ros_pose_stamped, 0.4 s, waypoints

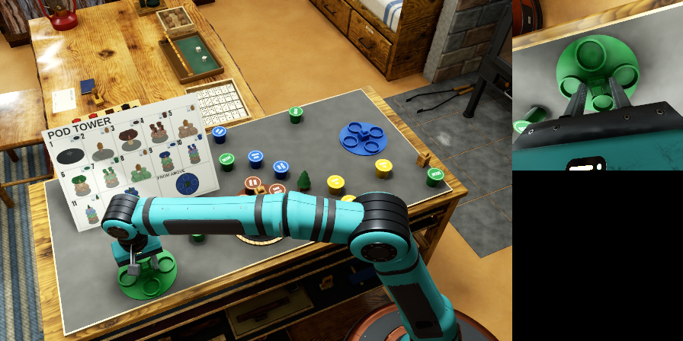R 586 605 41, 0 0 -100, 18 98 0, 42. Camera -93 673 1097, 57 -35 -75, -55 -84 -2
pose: {position: {x: 0.5862, y: 0.6046, z: 0.0413}, orientation: {x: -0.090, y: -0.996, z: 0.002, w: 0.002}}
gripper: {position: 0.0417}

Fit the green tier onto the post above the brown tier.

pose: {position: {x: 0.5867, y: 0.6045, z: 0.0390}, orientation: {x: -0.090, y: -0.996, z: 0.002, w: 0.002}}
gripper: {position: 0.0207}
